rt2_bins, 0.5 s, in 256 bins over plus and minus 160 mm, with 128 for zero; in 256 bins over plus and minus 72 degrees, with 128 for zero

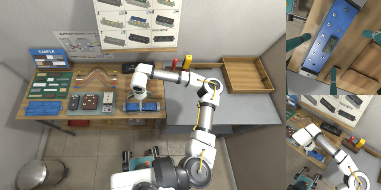R 480 -54 65, 5 -3 -100, 99 -13 5, 124, tips 0 -65 203, 69 40 200, -53 31 205. Camera 106 -15 953, 43 -6 -90, -15 -99 0

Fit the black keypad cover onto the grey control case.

0 137 128 130 131 126 123 99 128 137 127 125 126 127 134 124 127
